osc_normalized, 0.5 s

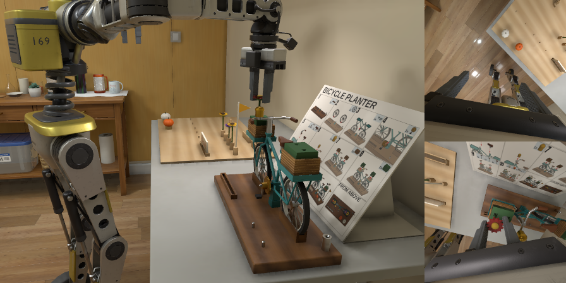R 311 -574 256, -1 0 -100, -1 -100 0, 32. L 354 197 381, 0 0 -100, 0 -100 0, 110. Base. Camera -334 -1144 404, 62 73 -30, 76 -65 1

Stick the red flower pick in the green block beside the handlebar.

[0.000, -0.001, -0.082, 0.000, 0.000, 0.000, 1.00, 0.000, 0.000, 0.000, 0.000, 0.000, 0.000, -1.00, 0.000, 0.000, 0.000]
